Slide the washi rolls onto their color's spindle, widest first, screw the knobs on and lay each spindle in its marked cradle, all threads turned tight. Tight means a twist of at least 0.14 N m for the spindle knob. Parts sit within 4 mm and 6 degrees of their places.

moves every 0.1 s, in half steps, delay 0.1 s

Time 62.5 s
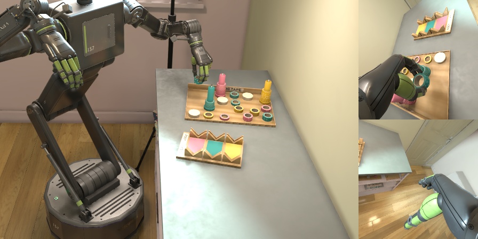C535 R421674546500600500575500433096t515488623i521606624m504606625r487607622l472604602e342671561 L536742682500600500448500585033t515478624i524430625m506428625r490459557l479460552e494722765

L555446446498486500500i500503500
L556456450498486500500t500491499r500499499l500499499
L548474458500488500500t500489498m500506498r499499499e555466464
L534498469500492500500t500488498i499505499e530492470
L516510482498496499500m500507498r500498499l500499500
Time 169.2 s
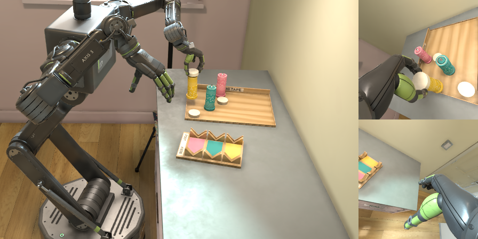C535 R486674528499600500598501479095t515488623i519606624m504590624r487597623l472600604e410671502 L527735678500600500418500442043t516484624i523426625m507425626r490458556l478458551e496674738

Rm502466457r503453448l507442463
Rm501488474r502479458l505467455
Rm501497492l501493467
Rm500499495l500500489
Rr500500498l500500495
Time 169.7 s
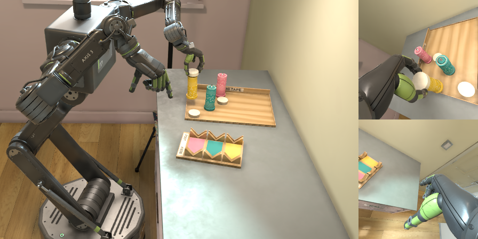C535 R486674528499600500598501479072t515488623i515605624m506544579r490540571l479538565e410671502 L527735678500600500418500442043t516484624i523426625m507425626r490458556l478458551e496674738

Rr500500498
Rm500500499r500500498
Rr500500498l501501499
hold
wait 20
R500512516504500499500t500506502i500488502 L498478500
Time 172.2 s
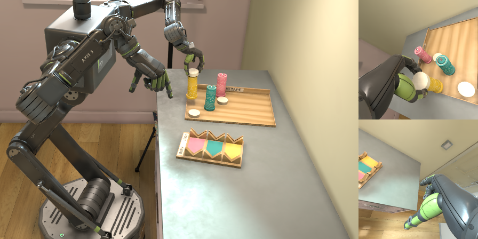C535 R486674528499600500598501479072t515488623i515605624m506544575r490540567l479539559e410671502 L527735678500600500418500442043t516484624i523426625m507425626r490458556l478458551e496674738

R504528534508500498500t500512502i500483502 L495462495500502500500
R506546554512498497500t500511501i500485501 L482470469500514500500
R510560568514498497500t500511500i500496500 L470490441500526500500
R511566571518498498500t500509500i500497500 L463504429500520500500e540488441
R511566573520498497500t500503500i500493500m500500499r500501499 L462508425e547470419
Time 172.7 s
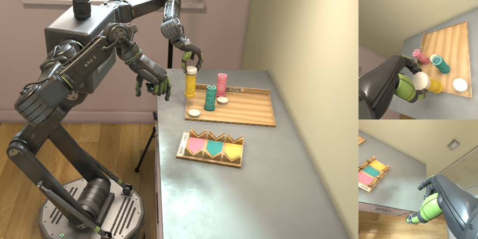C535 R488684539501600508598500479051t515501625i515589626m506544575r490540567l479539559e409673502 L524730671500600500413500451043t516484624i523426625m507425626r490458556l478458551e498672735

R509566574521498495500t500517500i501477498m500500497r500500497l500500498 L461508423e545456403
R509568574521498495500t500504500i500496500m500500499r500500499l500499500 L459510423e539454394
R509568574522498497500t500500499i500507500m500500501l500500501 L460510425e530464392
R512564575523498495500 L463508429e524484400
R519566574523498495500 L467508438e514488412
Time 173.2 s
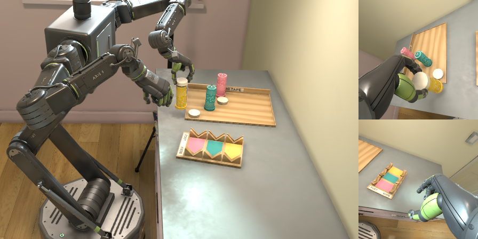C535 R492703559504596527598501481036t515511625i515580626m506544573r490540566l479539559e411676501 L513733650501600500412501453043t516484624i523426625m507425626r490458556l478458551e509662708

R526566568524500496500 L475506455e504480431
R528566567526500496500 L486502477e500484463
R525566570527498494500 Le500494490
R516568576527498494500
R506568579527500494500
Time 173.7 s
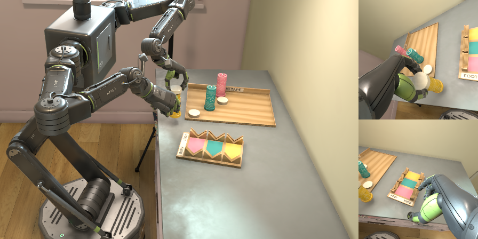C535 R499722579507587548599501483043t515507624i515586625m506544574r490540566l479539560e421681502 L508735639500600500412500453043t516484624i523426625m507425626r490458556l478458551e511659693

R498570581530500495500
R494568579530498495500
R499568576529498493500
R507568572529500493500e532586530
R510568568526500496500e527586535 Li499515497m498516496
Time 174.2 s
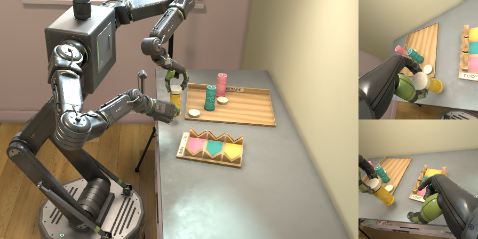C535 R500741601510571570599501485043t515507624i515586625m506544574r490540566l479539560e432698506 L508735639500600500412500453043t516484624i523426625m507425626r490458556l478458551e511659693

R510568559520500497500e517584537
R507556546514500497500
R504546536509500496500
R505540530505500497500
R505540530504500499500
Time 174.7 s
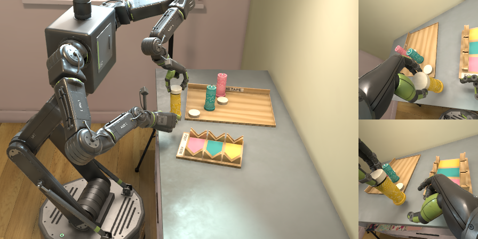C535 R503757616512557581599500486043t515507624i515586625m506544574r490540566l479539560e436718515 L508735639500600500412500453043t516483624i524426625m505425626r490458556l478458551e511659693

R504542528
R504542526502502500500
R502540524
R501534520e503526522
R501518512
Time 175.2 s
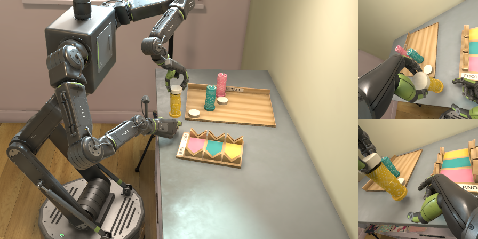C535 R504769623512555583599500486043t515507624i515586625m506544574r490540566l479539560e436730523 L508735639500600500412500453043t516483624i524426625m505425626r490458556l478458551e511659693

hold
hold
hold
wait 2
R498496500 L497498505
hold
